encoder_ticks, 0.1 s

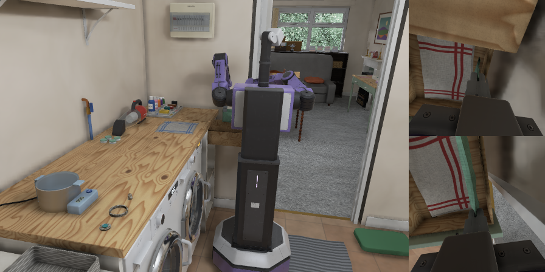R joints 109 -9 57 57 -27 -87 -8, 551 73 923, -1 0 -100, 100 -5 -1, 3. L joints 138 6 4 88 7 -59 107, 562 255 923, 0 0 -100, 100 -5 0, 3. Torso joints 715. Base. Camera -1712 65 1509, 93 14 -33, 16 -99 1
3293,1949,2696,2694,1743,1054,1962,3,3614,2115,2094,3048,2124,1381,3270,3,715,0,0,2048

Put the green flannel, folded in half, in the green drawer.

3250,1935,2675,2670,1714,1092,1941,3,3559,2116,2097,3030,2101,1427,3261,3,715,0,0,2048
